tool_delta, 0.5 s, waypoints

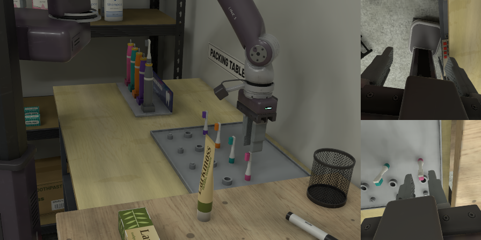R 190 442 922, 1 100 0, 36 0 -93, 27. L -539 222 1411, 0 100 0, 100 0 -5, 94. Base. Camera 549, 2 39 92, 100 -5 0

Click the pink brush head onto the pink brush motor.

R498499581 L500500500 B500500500
